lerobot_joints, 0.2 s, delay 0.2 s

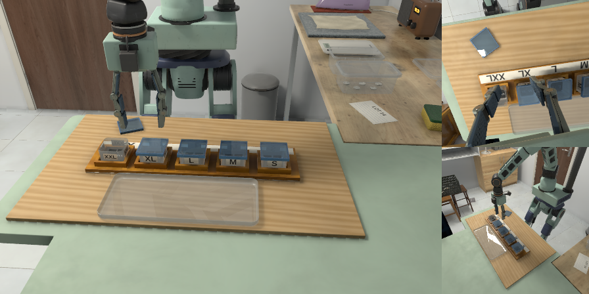R joints -27 39 -43 111 38 44 -41, 482 -56 101, 0 0 -100, -5 100 0, 70. Torso joints 394. Base. Camera 1174 122 492, -83 0 -56, 0 100 0
{"j1.pos": -26.6, "j2.pos": 39.0, "j3.pos": -42.7, "j4.pos": 111.5, "j5.pos": 37.9, "j6.pos": 44.3, "j7.pos": -41.1, "grip.pos": 51, "t1.pos": 394.0, "forward.pos": 0.0, "left.pos": 0.0, "turn_left.pos": 0.0}

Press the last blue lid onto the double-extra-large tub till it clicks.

{"j1.pos": -20.9, "j2.pos": 31.5, "j3.pos": -41.0, "j4.pos": 124.4, "j5.pos": 35.3, "j6.pos": 36.5, "j7.pos": -58.4, "grip.pos": 51, "t1.pos": 394.2, "forward.pos": -0.2, "left.pos": -0.2, "turn_left.pos": 0.0}
